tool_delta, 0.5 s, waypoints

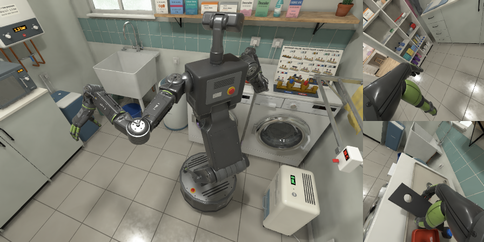R 401 745 1388, -3 100 1, -75 -3 66, 53, tips 15 13 125, 24 81 125, 7 81 125, -10 42 56, -22 41 52. L -511 617 613, 1 100 1, 80 -1 60, 96, tips 15 12 123, 21 -106 124, 4 -106 125, -13 -107 122, -28 -104 102. Base. Camera 1700, -4 68 73, 100 5 0

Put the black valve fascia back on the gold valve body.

R415340459501499549485t500516498i499493499m500490498r500500500l501500501 L499500500500500500500 B500500500
